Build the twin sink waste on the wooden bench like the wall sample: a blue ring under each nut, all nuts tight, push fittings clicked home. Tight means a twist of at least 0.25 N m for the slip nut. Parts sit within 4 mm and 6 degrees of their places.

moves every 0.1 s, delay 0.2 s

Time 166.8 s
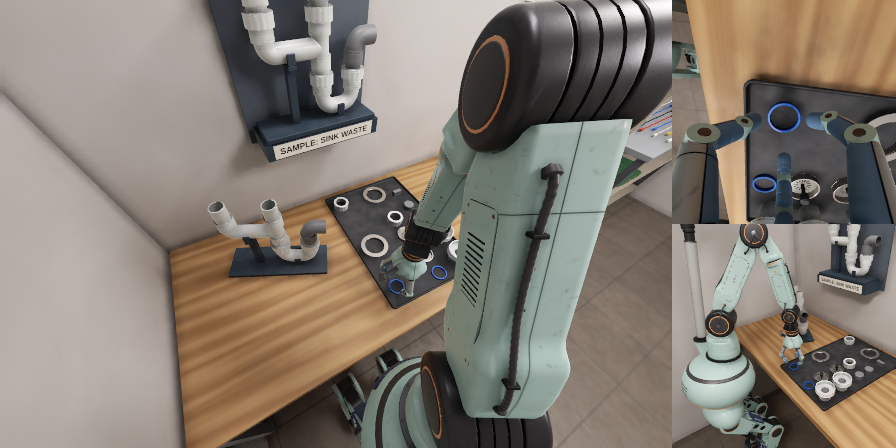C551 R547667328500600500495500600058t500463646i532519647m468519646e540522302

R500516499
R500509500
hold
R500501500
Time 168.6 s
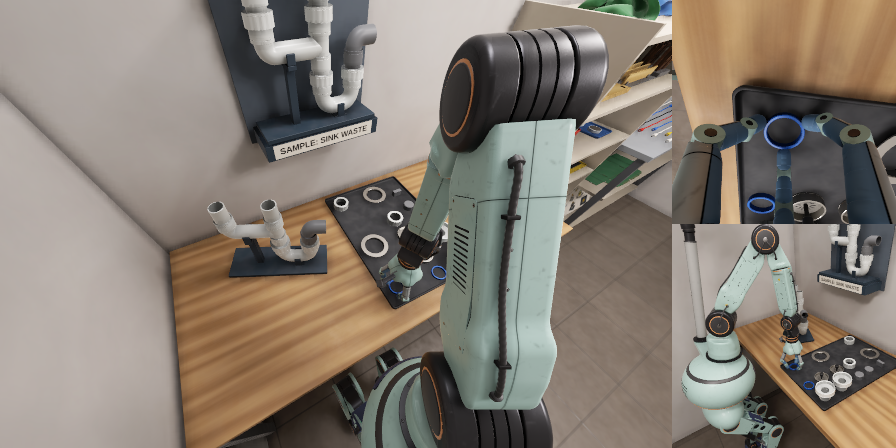C551 R547674328500600501495499600045t500470647i527516647m474515646e540527309

hold
R500495500
R499487500
R492475502
R484465503500499500500
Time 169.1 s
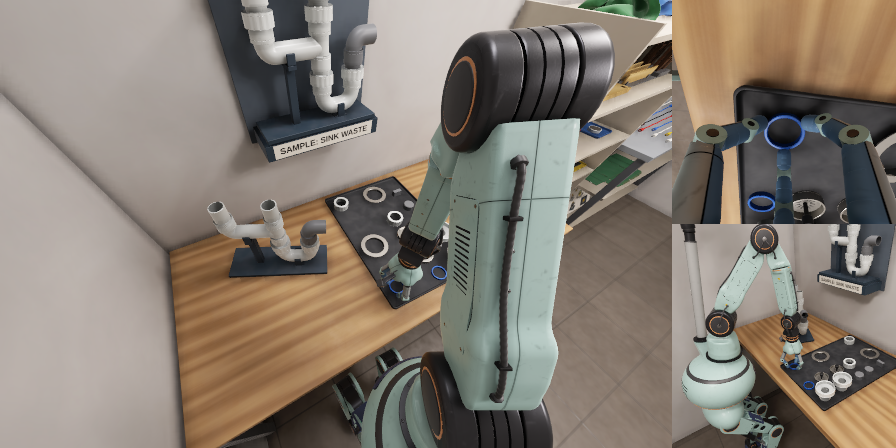C551 R547671327500600500495500600044t500470647i526516647m474515646e540525306

R475461505500498500500
R468461506499497500500
R464461507499496500500
R463462508500495500500
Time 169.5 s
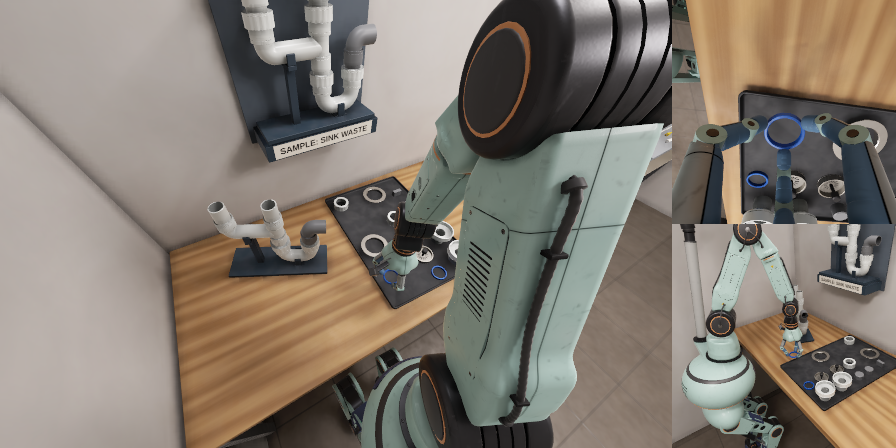C551 R537656330500600500492500600044t500470647i526516647m474515646e536516290

R462463508500495500500
R460464508500495500500
R460466508500495501500
R460466508499495501500
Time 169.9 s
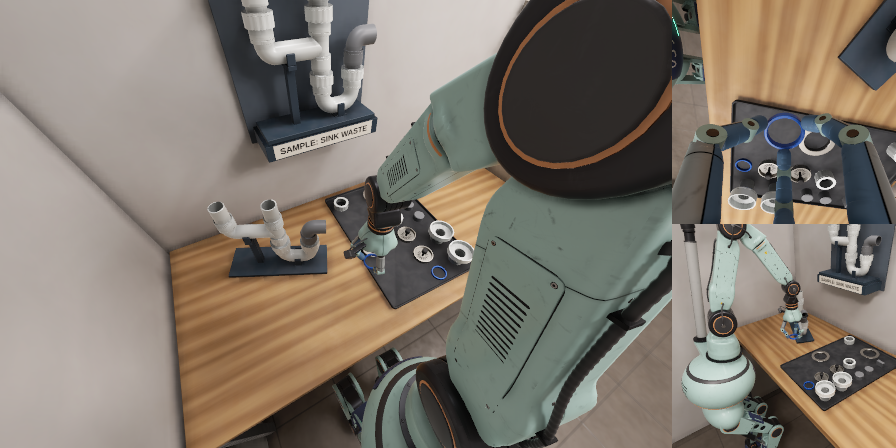C551 R520639333501600501485500599044t500470647i526516647m474515646e535512277

R460467508499495501500
R458467508500494501500
R458468508500494501500
R458469509500495500500
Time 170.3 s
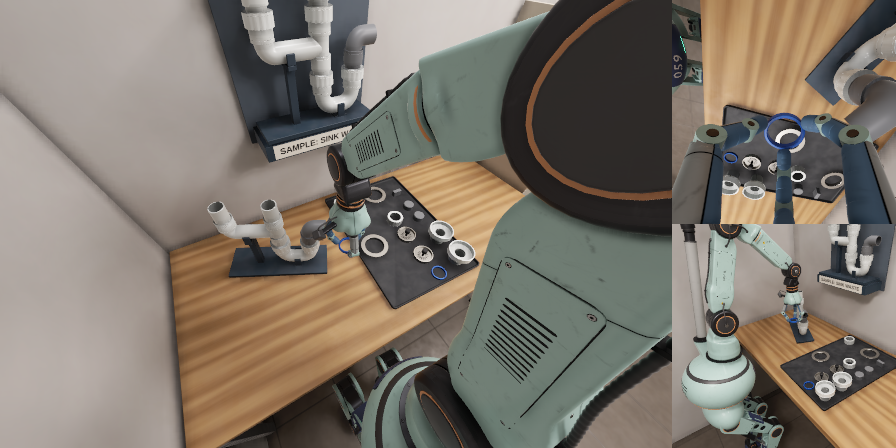C551 R502624337500600500477500597044t500470647i526516647m474515646e534511274

R457471509500495500500
R455472509500495501500
R455473509500495501500
R454474509499495500500
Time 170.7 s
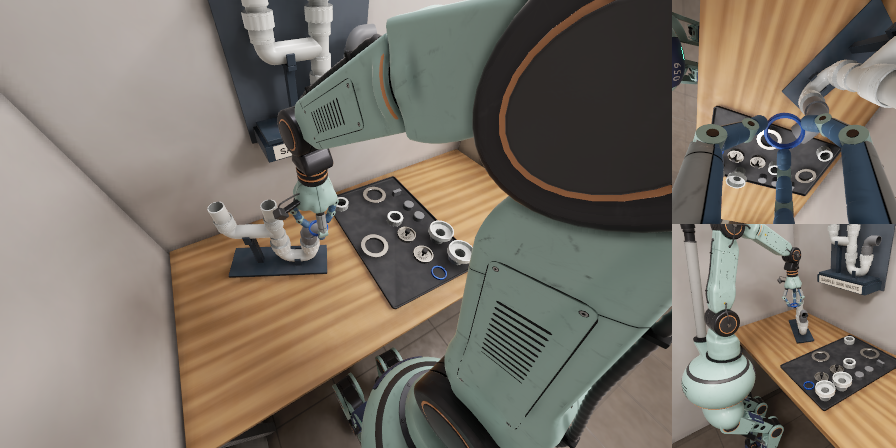C551 R484611341500600501469500595044t500470647i526516647m474515646e530513277

R454477509500495500500
R452479509500495501500
R451482509500494501500
R451485510500494501500
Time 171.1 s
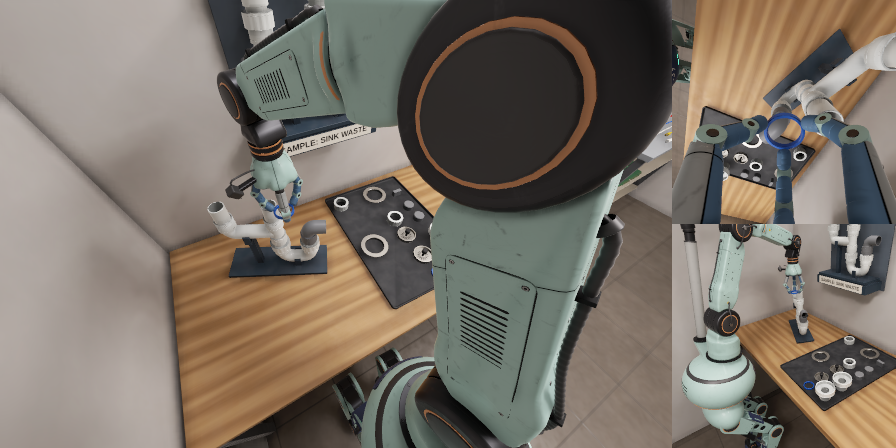C551 R463600345501600500462500593044t500470647i526516647m474515646e521517284

R449490510500495501500
R448496510500496501500
R450504510500497500500
R454510509500498500500i495498498m505499498
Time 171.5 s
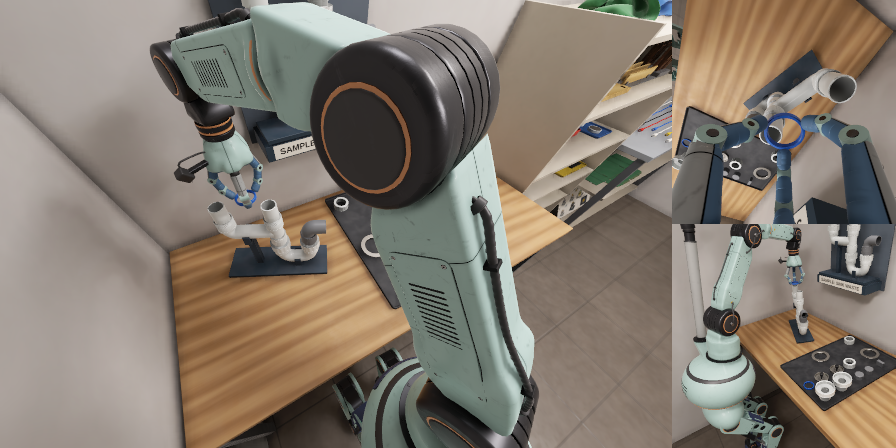C551 R441595349500600500455500589044t500470647i526516647m474515646e506527292

R466511506
R481509504501499501500
R492505502
hold
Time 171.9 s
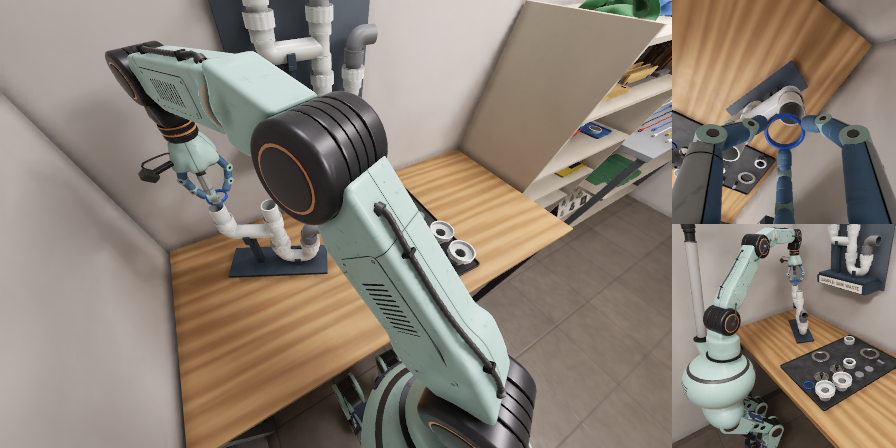C551 R427599352501600500453500588044t500470647i526516646m475516646e494538298

hold
Rm504498499
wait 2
R500503500494500504500
R499507500488500507500
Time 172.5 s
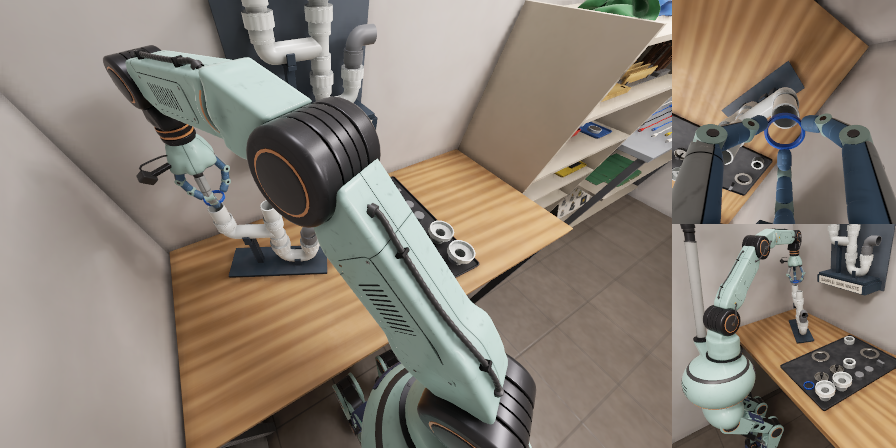C551 R426599352500600500453500588044t500470647i526516646m474516646e493538298

R500509502487500508500
R500508502490500507500
R500507500494500504500
R500506499498500501500
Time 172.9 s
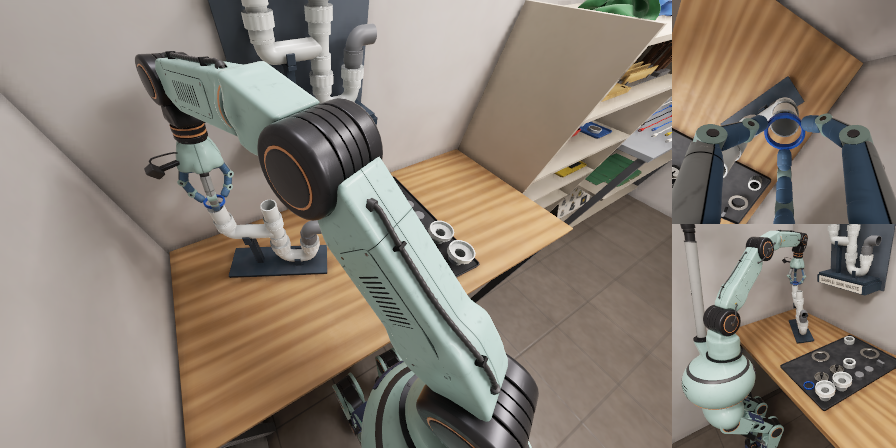C551 R425603352490598484452509587044t500470647i526516646m474516646e495541303

R499505499501500499500
R498503498504500498500
R498502497507500496500
R499502496509500494500
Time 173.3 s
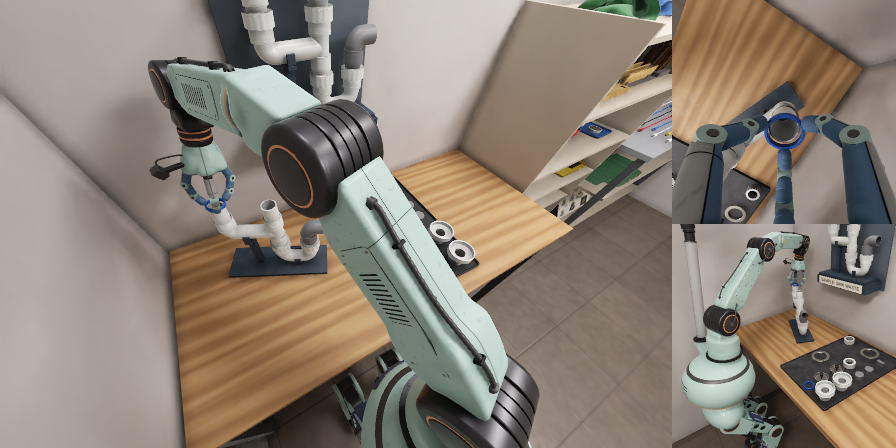C551 R425605352490598485452509588044t500470646i526516646m474516646e495541303

R499503497509500494500
R499504498508500495500
R499509499505500497500
R500514500503500498500
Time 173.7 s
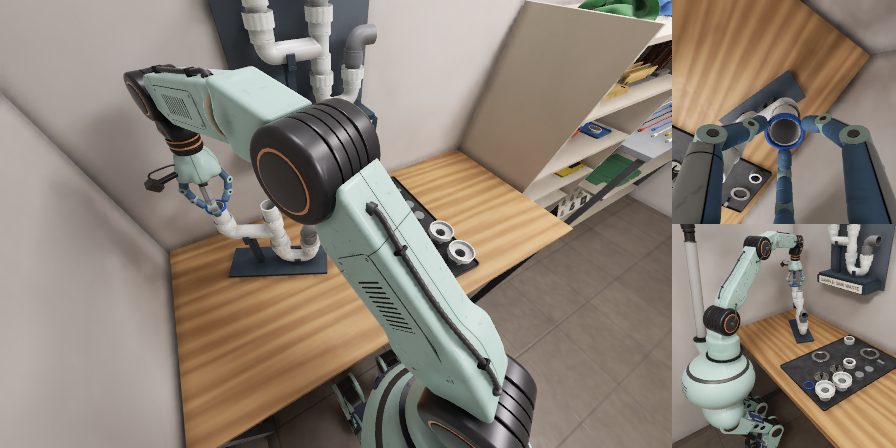C551 R425606351498600497453502588044t500470646i526516646m474516646e493539299

R500514500
R500512499
R500510500
R500508500
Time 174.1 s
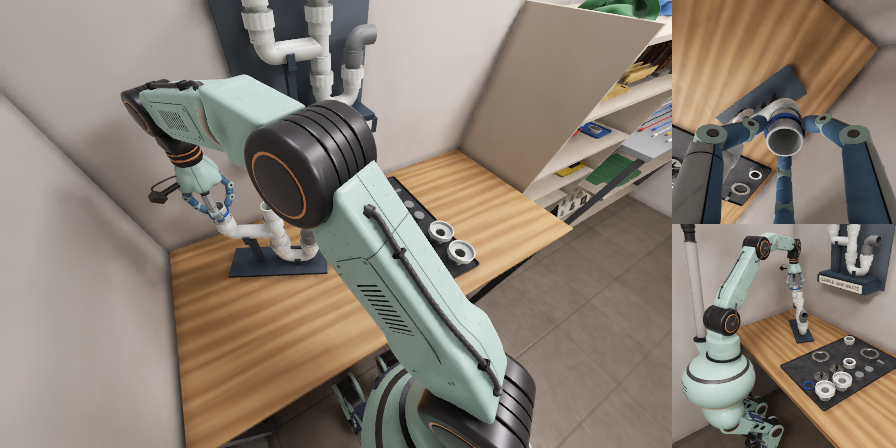C551 R425612351500600500453500588044t500470646i526516646m474516646e493539298

R500508500
R500507500
R500505500
R500504500
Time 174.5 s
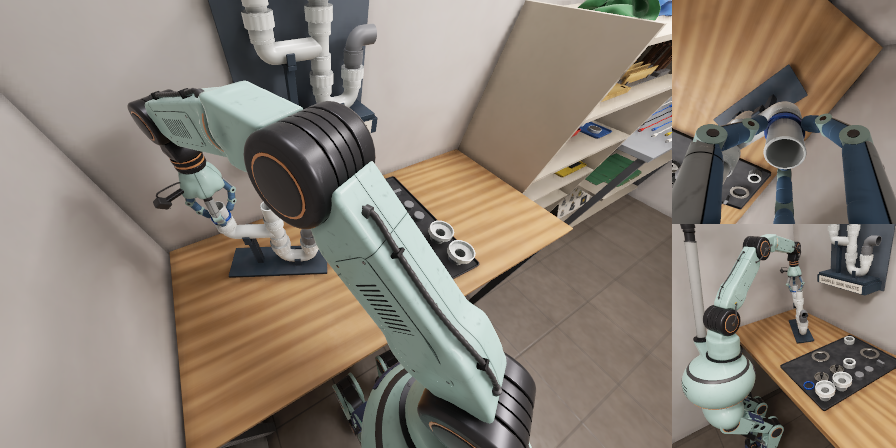C551 R425615351500600500453500588044t500470646i526516646m474516646e492540299

hold
Rm503498500
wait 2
Rt500502499i498499499m502499499
Rt500501500i500500501m500500499
Rt500498500i502501500m498501500
Rt500495500i504502500m496502500
Rm496502500
Rt500496500i502501500m498502500
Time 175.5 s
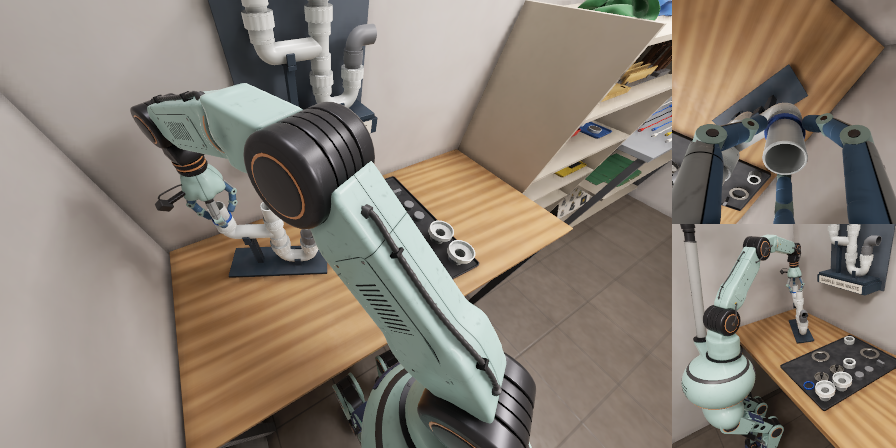C551 R425616351500600500453500588047t500469647i527517647m473516646e492540299

Ri501500500m499501500
Ri501500500m499500500
R500496500
R500489500
R500476500
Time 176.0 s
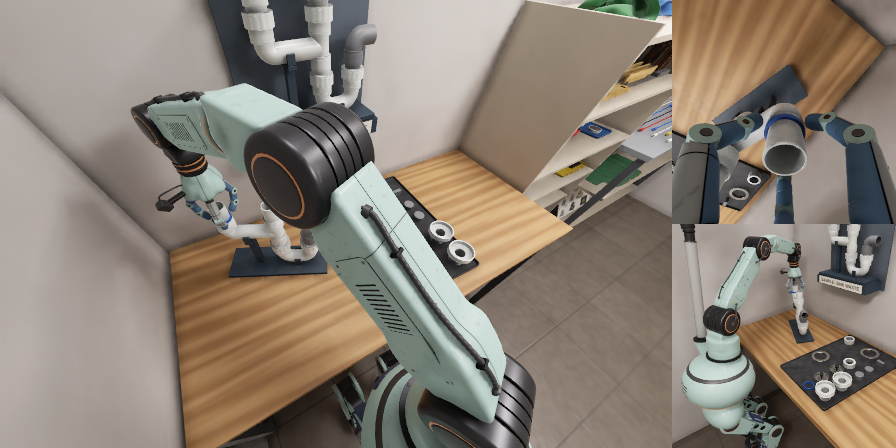C551 R425616351500600500453500588055t500465646i530518646m470518646e492540299

R500463500
R507458500
R519461499500499500500
R533470498500498500500
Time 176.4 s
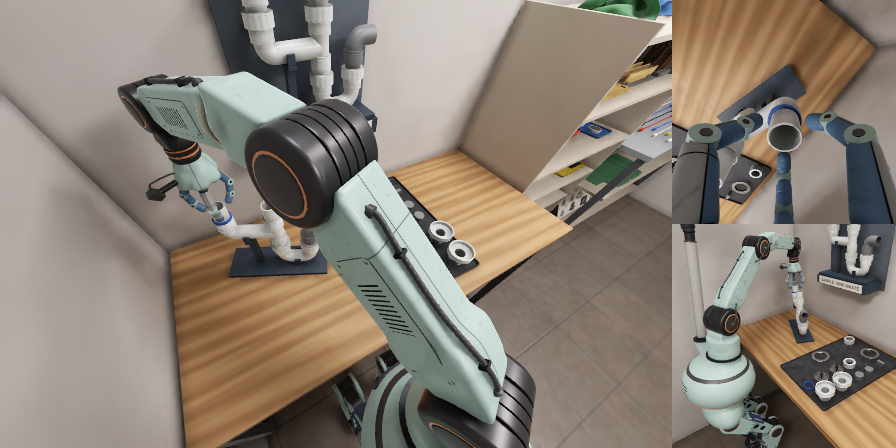C551 R425604351500600500453500588055t500465646i531518646m469518646e494537298

R545483497500497500500
R552496497500496500500
R554505497500495499500
R553511497500494499500
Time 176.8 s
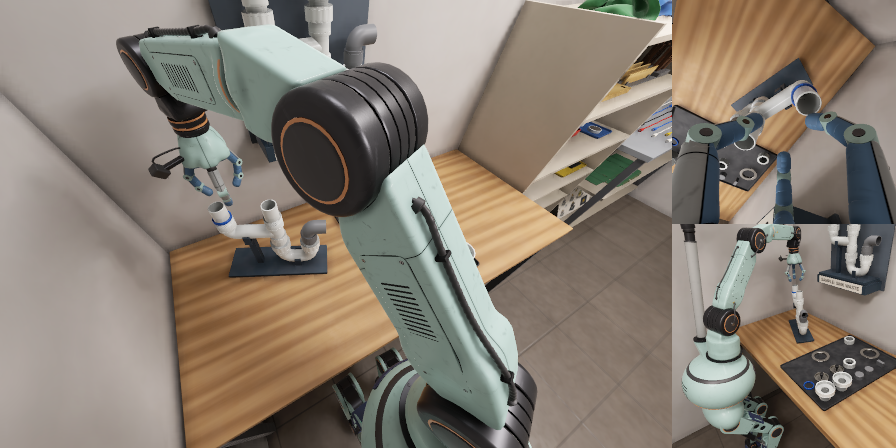C551 R441594350499600500450499586055t500465646i531518646m469518646e508525292

R552515497499494500500
R552517497499494500500
R551519497500494499500
R550521497500494499500
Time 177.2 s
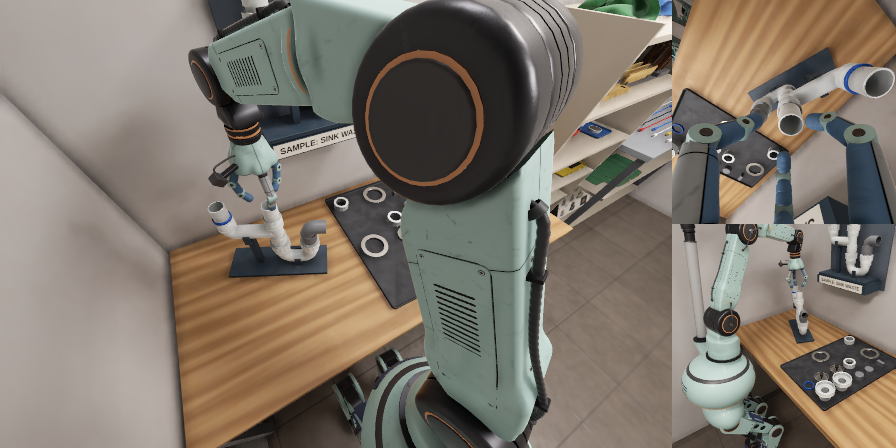C551 R464599348499600500442499582055t500465646i531518646m469518646e522517284

R549522497500494499500
R549523497500494499500
R548523497500494499500
R548524497500494500500
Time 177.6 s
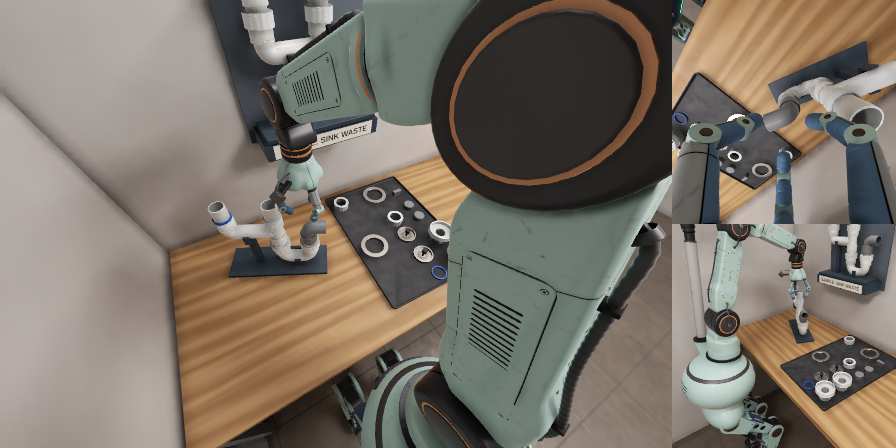C551 R486609346499600500435500576055t500464646i531518646m469518646e530513279

R549525497500493500500
R548525497500493499500
R548526497500494499500
R547526498500494499500
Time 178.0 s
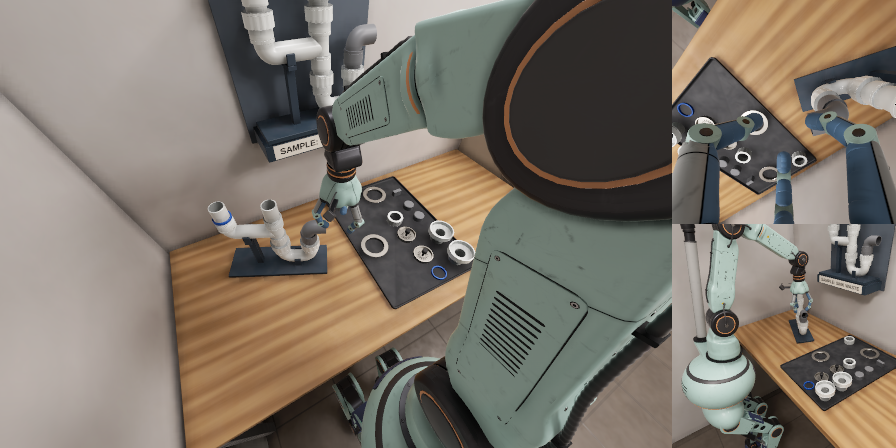C551 R507619345499600500428499569055t500464646i531518646m469518646e535512276

R547527497500494499500
R547527497500494499500
R547527497500494500500
R547527497500494500500
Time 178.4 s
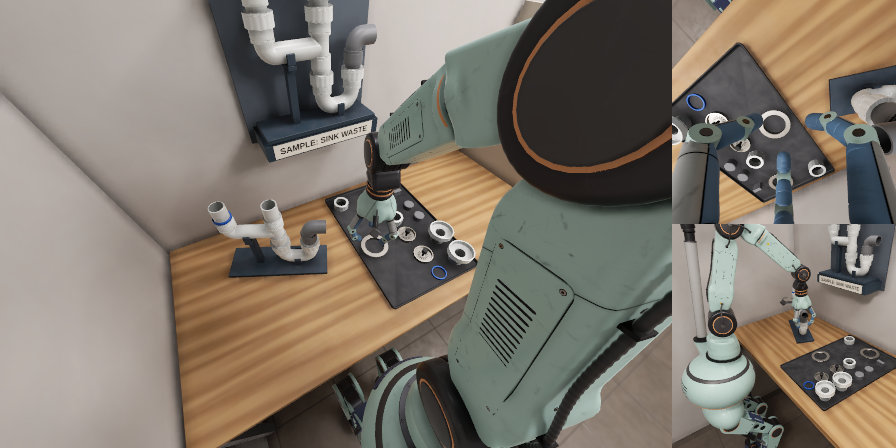C551 R528631343499600500422500562055t500464646i531518646m469518646e537512279

R547527497500494499500
R547528498501494499500
R546528498501494499500
R547528497500494499500
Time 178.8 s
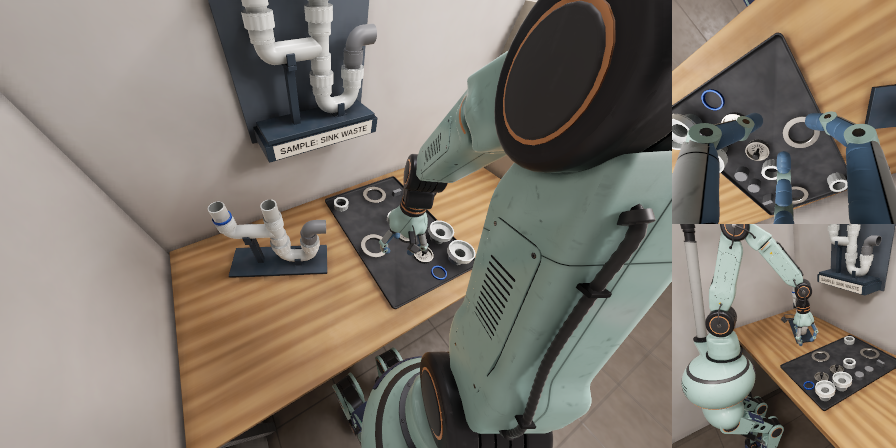C551 R549643342499600500416499555055t500464646i531518646m469518646e541515288

R548528497500494499500
R547527498500496499500
R545526498500497499500
R537521498
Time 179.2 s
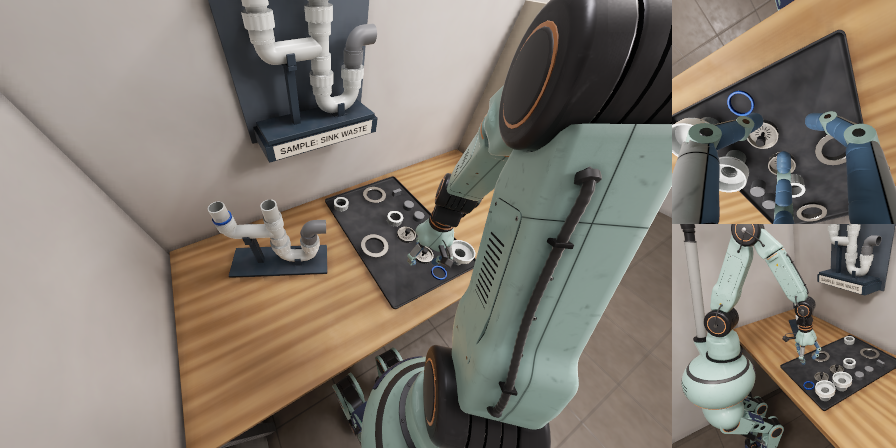C551 R569655340499600500412499547055t500464646i531518646m469518646e550521300

R526515499
R514508500
R505503500
hold
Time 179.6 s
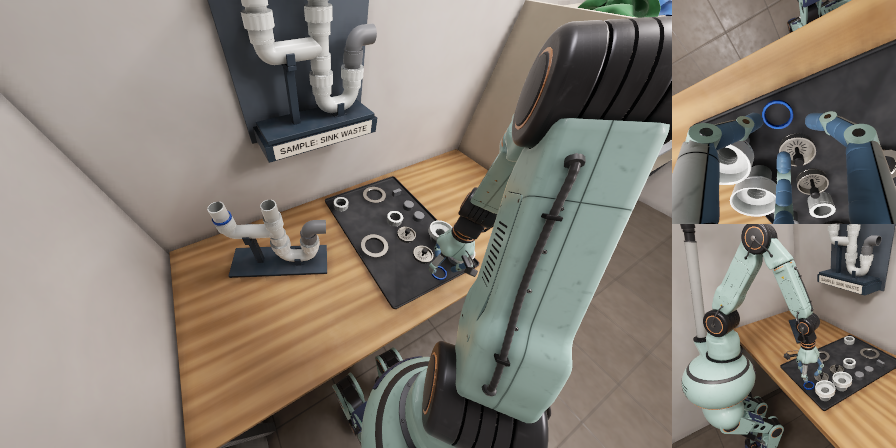C551 R583663339500600500411500546055t500464646i531518646m469518646e558525306

R500500500500500500500
hold
hold
hold
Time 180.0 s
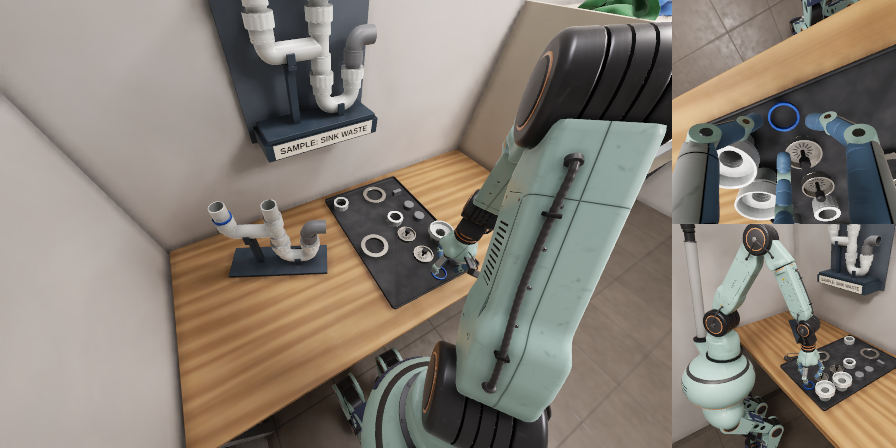C551 R584663339500600500411500546055t500464646i531518646m469518646e558526306

Rt500503499i496497499m504498499
Rt500511497i486492496m514492496
Rt500505499i494496499m507496499
Rt500513496i485491494m515491494
Rt500494502i507504502m493504502
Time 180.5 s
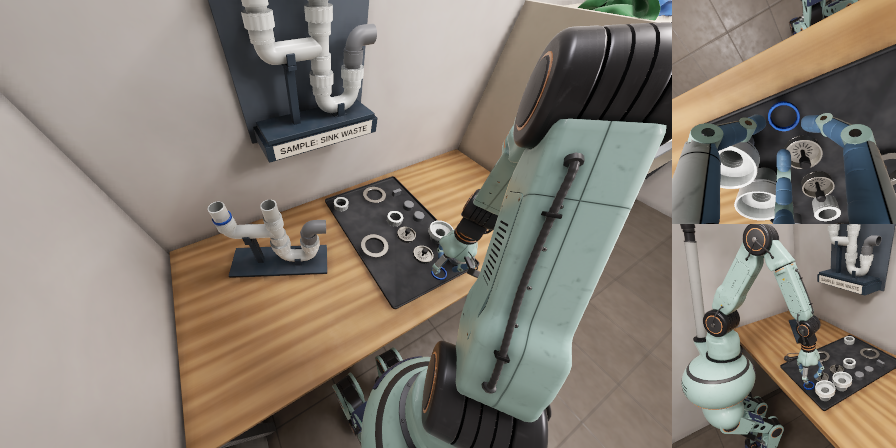C551 R584663339500600500411500546037t500472645i522513644m478513644e558525306

hold
Rt500491503i511506504
Rm495503502
hold
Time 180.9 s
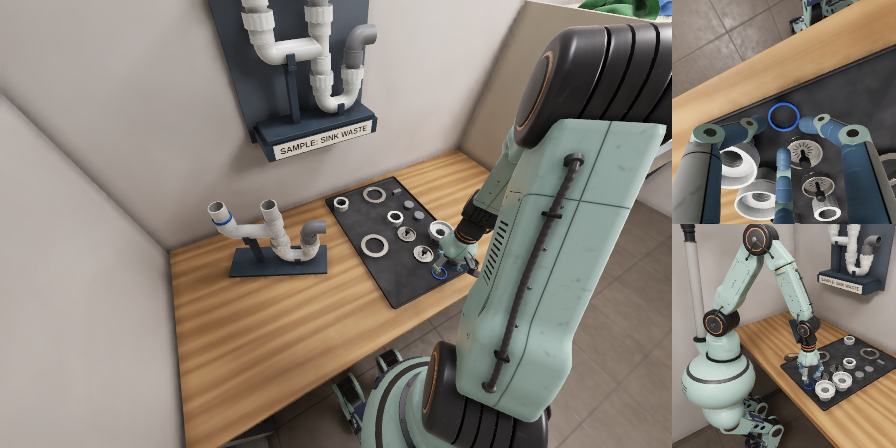C551 R584663339500600500411500546048t500467646i527516646m473516646e558525306

R500504500500499500500
R501512500500498500500
R501518501500498500500
R500522500500498500500
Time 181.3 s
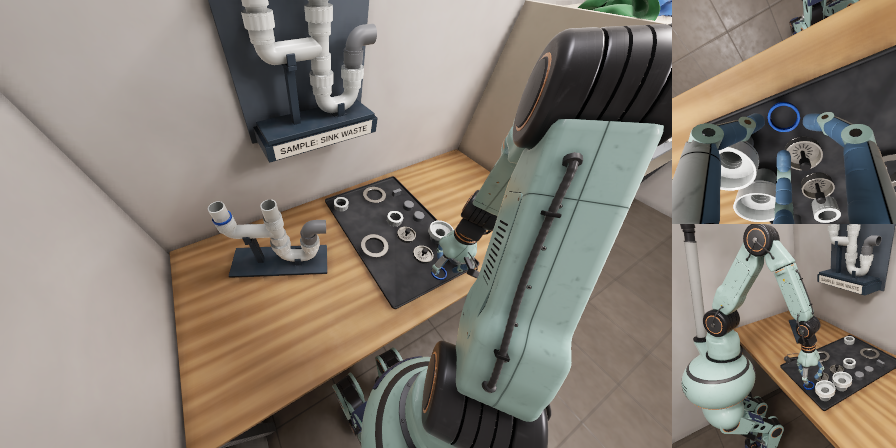C551 R584666339500600500410500544051t500466647i529517647m471517647e559527308

R500520500500498500500
R500513500
R500507500
hold
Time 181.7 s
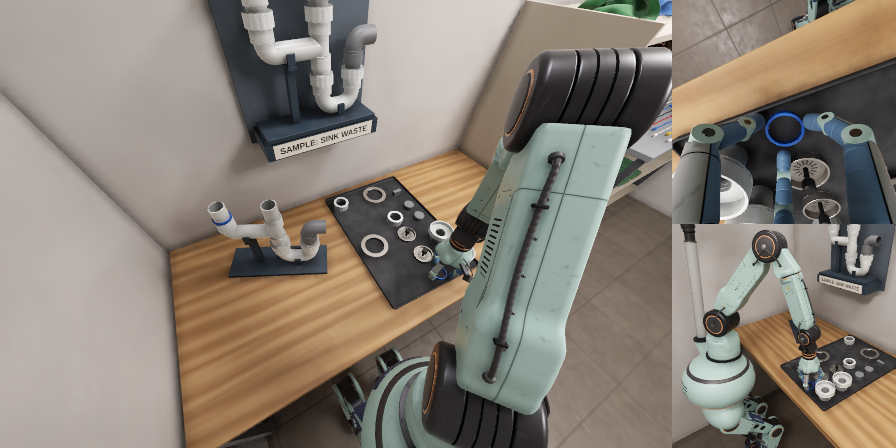C551 R584673339500600500409500542051t500467647i529517647m471517647e562532313

hold
R500501499500500500500t500505500i496498500m504498500
hold
Rt500505500i496498500
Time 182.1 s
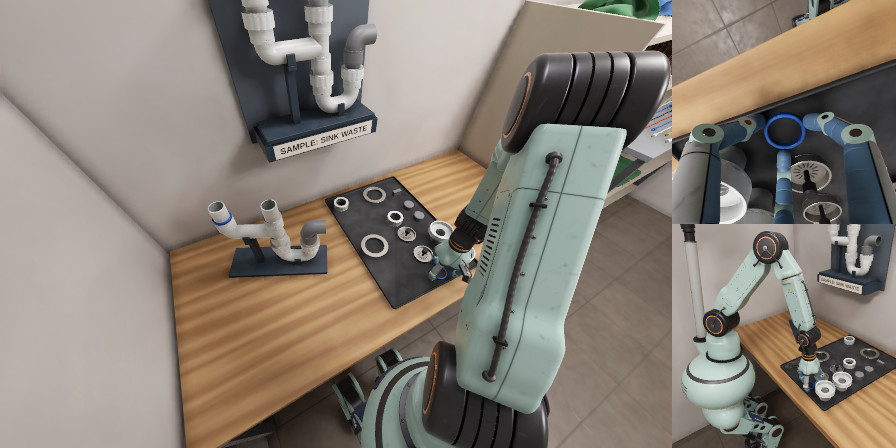C551 R584674340500600500409500542050t500468647i528516647m471517646e562532313

Rt500501500i499499500m501499500
Rt500503499i496497499m504497499
hold
Rt500504499i495497499m505497499
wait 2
R500496500
R500489500
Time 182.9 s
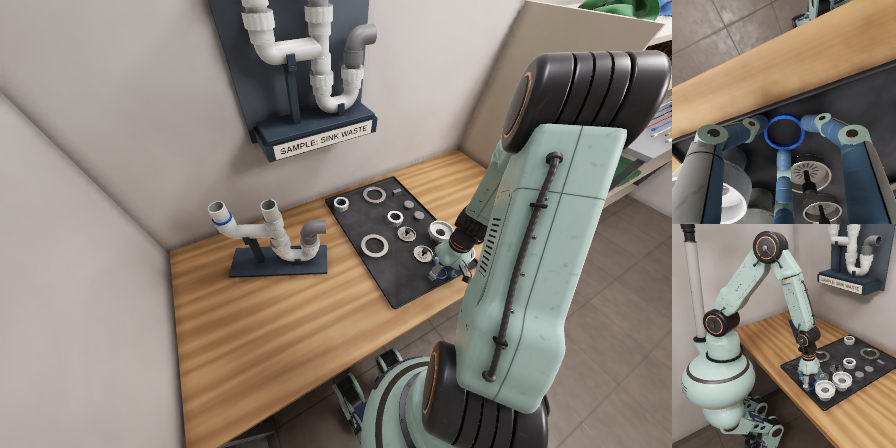C551 R584674339500600500409500542044t500471647i526515647m473515647e562532313

R500480500
R498472500
R489465501
R479461502500501500500
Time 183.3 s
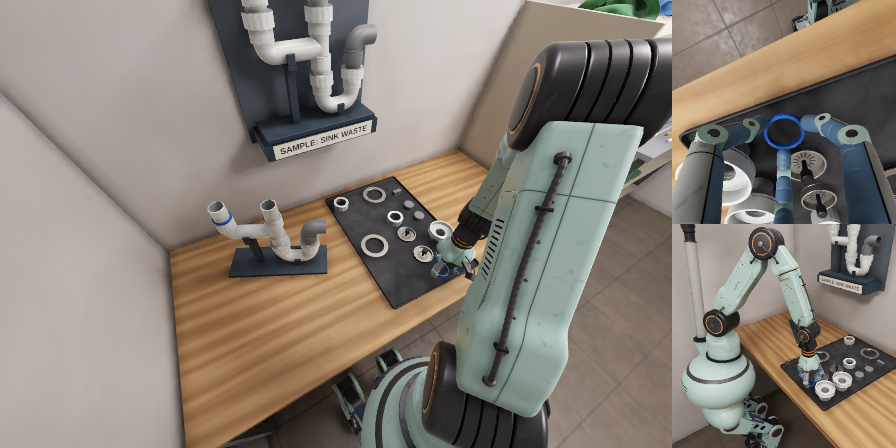C551 R584666339500600500409500542044t500471647i526515647m473515647e559527307

R468461504500503500500
R461464504499505500500
R457467504499505500500
R455469505500505501500
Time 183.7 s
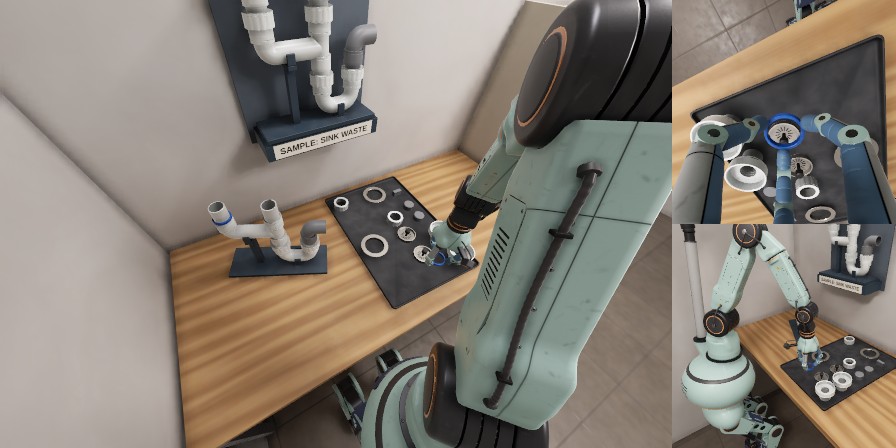C551 R571649341501600500411500546044t500471647i526515647m473515647e548518294

R453470505500506501500
R453471505500506501500
R453472505500506501500
R452473506500506501500
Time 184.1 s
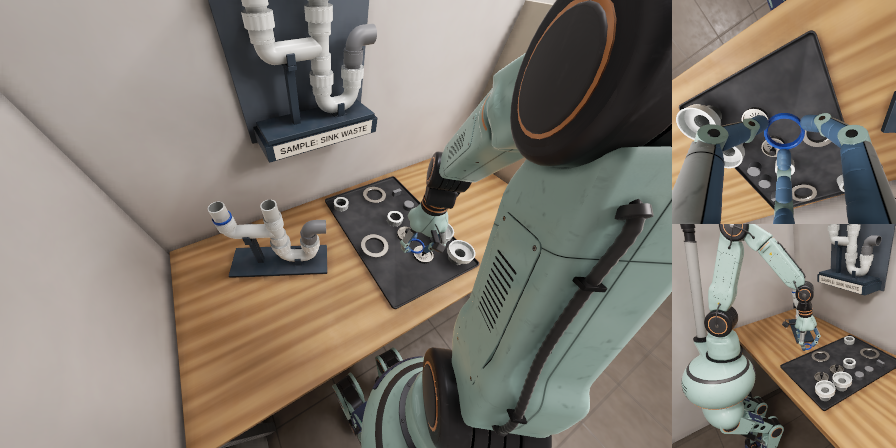C551 R551636343501600500415500553044t500471647i526515647m473515647e540513282

R451474506499506501500
R451475506499506501500
R450475506500506501500
R450476506500506501500
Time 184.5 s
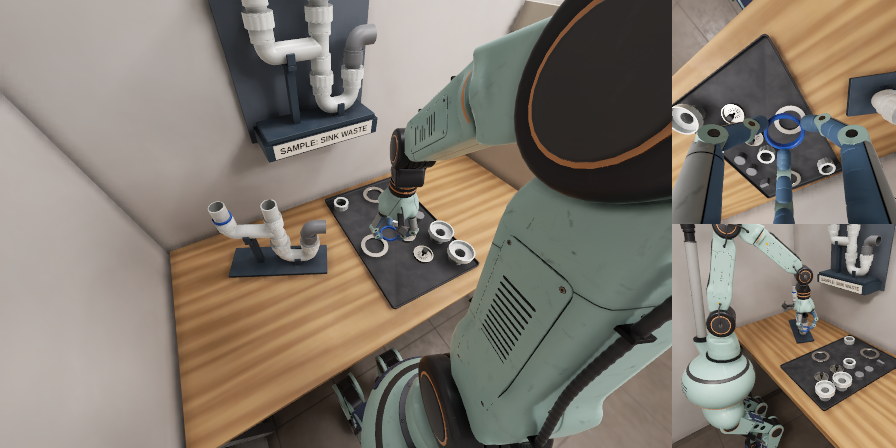C551 R530624345501600500420501561044t500471647i526515647m473515647e537511276

R450476506500506501500
R450478506500506501500
R449479505500505501500
R449480505500505501500
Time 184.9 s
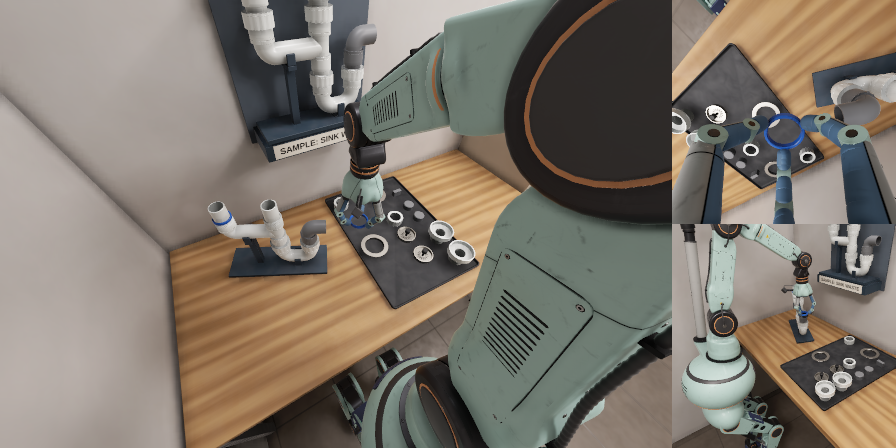C551 R509614348501600500426500568044t500471647i526515647m473515647e535511276

R447481506500506501500
R447482506500506501500
R448484506500506500500
R448486506500505500500
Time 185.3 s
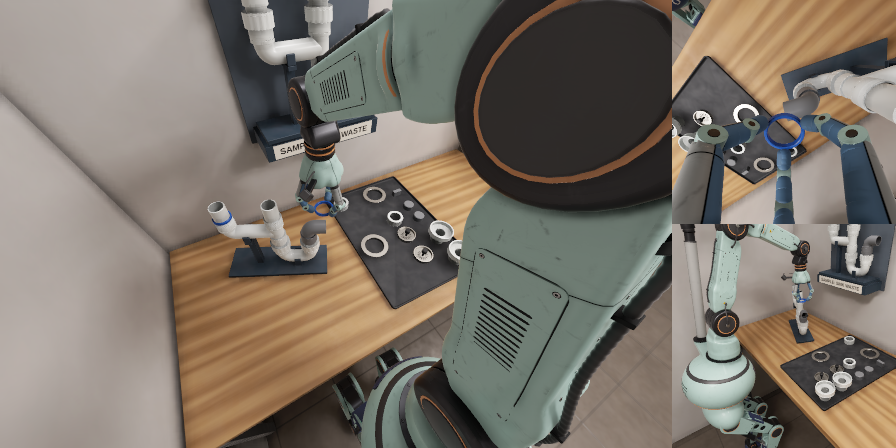C551 R486605350500600500433500574044t500471647i526515647m473515647e529514281

R448489505500504501500
R452492505
R464496504500501501500
R477499502
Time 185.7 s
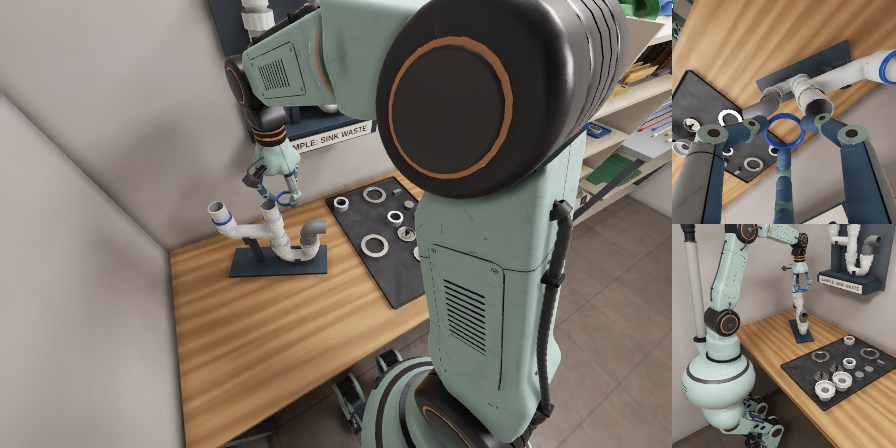C551 R464600353501600500437500578044t500471647i526515647m473515647e519519289

R489499501
hold
hold
hold
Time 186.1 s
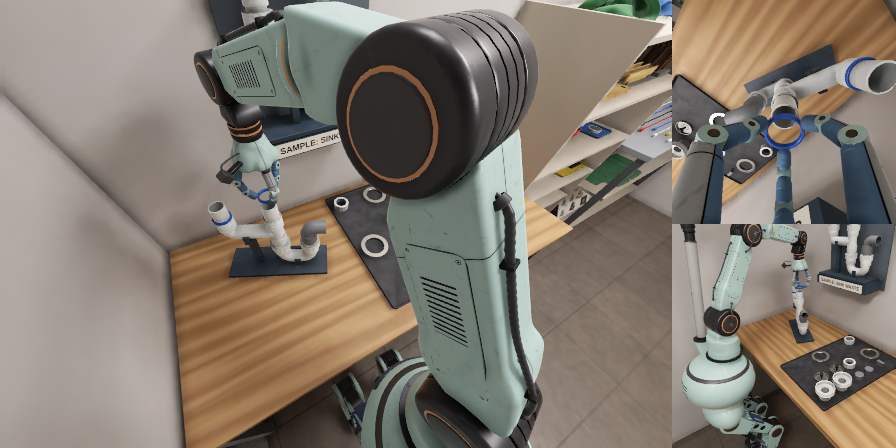C551 R458599354500600500437500578044t500471647i526515647m473515647e515522291

hold
R500504500493500503500
R500508501487500505500
R500510503487500505500
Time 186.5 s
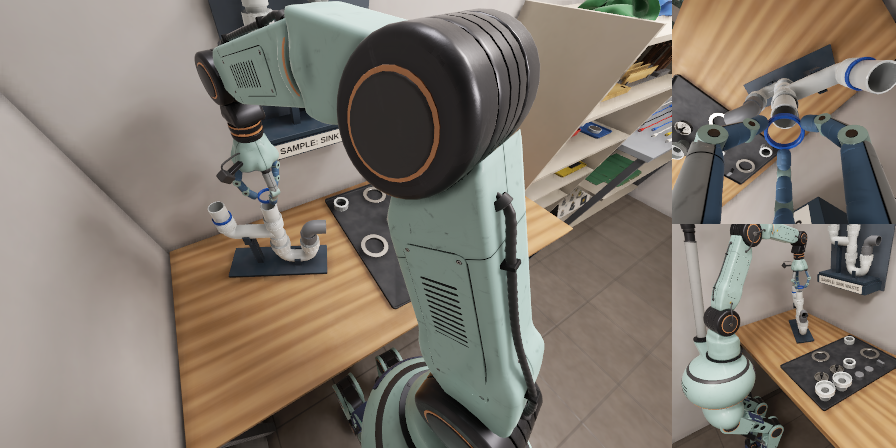C551 R458600354498600496437502578044t500471647i526515647m473515647e515522292

R500510502489500504500i495497498m505498498
R500508500
R500506499498500501500
R500504498501500500500
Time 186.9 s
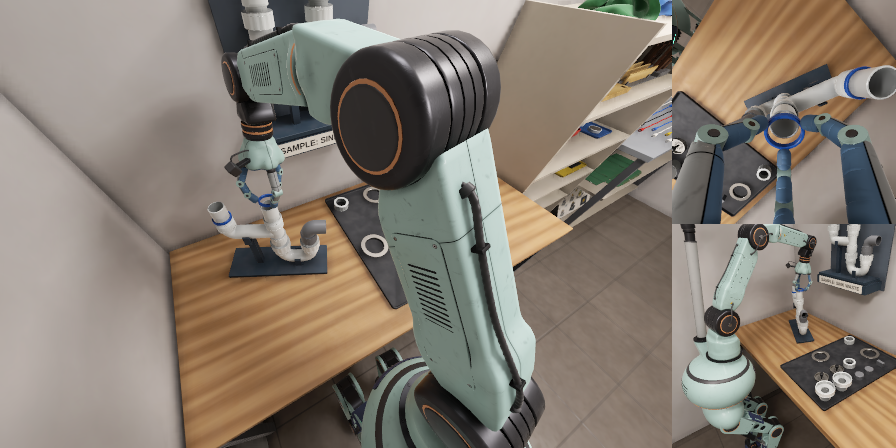C551 R458604354493598481437510577044t500471647i526515647m474516646e513526298

R500503497504500499500
R499502497507500497500
R498502496509500496500
R499503497510500496500
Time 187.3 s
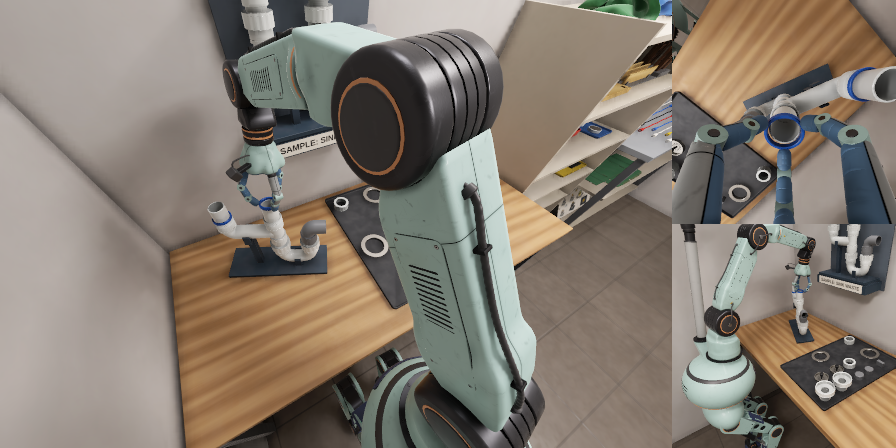C551 R457605353494599486437507578044t500471647i526515647m474516646e514525296

R499504498509500497500
R499509499506500498500
R499513500504500499500
R500514500
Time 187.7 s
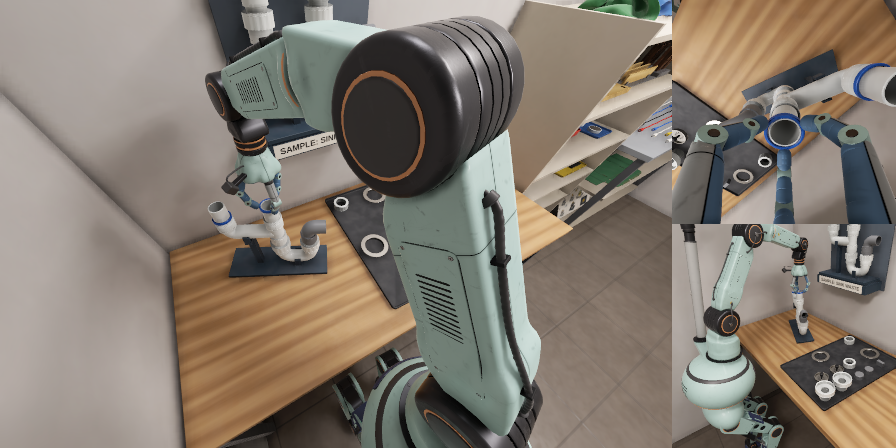C551 R457608352499600499437501578044t500471647i526515647m474516646e514523292

R501512500
R501510500
R500508500
R500508500
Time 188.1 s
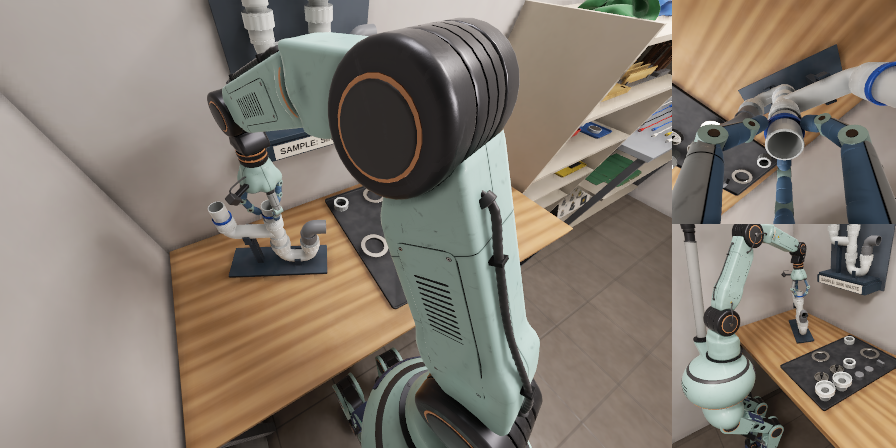C551 R457613352500600500438500578044t500471647i526515647m474516646e513523292

R500507500
R500506500
R500504500
R500502500
